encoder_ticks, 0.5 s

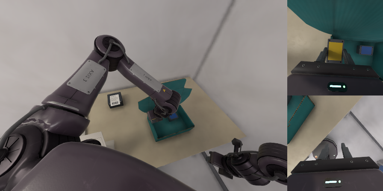R joints 95 73 -119 137 -66 -26 -31, 334 -251 141, 20 0 -98, 0 -100 0, 40. L joints 103 14 -124 109 -73 -12 47, 442 109 143, 26 25 -93, 69 -73 0, 50. Torso joints 868. Base. Head 26 49. Camera 126 31 716, 59 29 -75, 43 -90 0
3130,2874,698,3606,1296,1748,1698,40,3220,2205,641,3287,1222,1909,2578,50,868,0,0,2048,2341,2602

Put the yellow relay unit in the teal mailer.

3125,2870,695,3604,1301,1742,1699,40,3127,2061,649,2993,1253,1948,2459,40,871,0,0,2048,2340,2602
